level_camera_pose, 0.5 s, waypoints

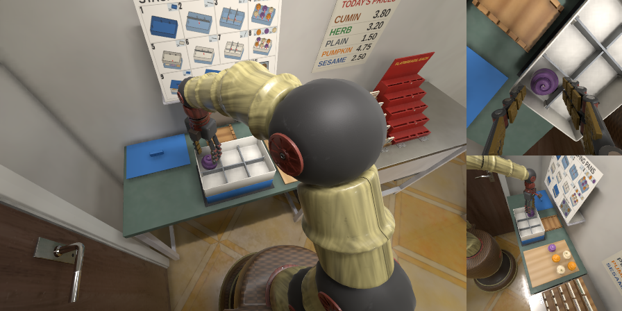R -97 623 444, 4 100 -2, 87 -4 -48, 68. Base. Camera 770, 0 82 57, 100 0 0
R476656361504600498587496452068 B500500500

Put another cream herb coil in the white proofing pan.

R478652362504600498587496451068
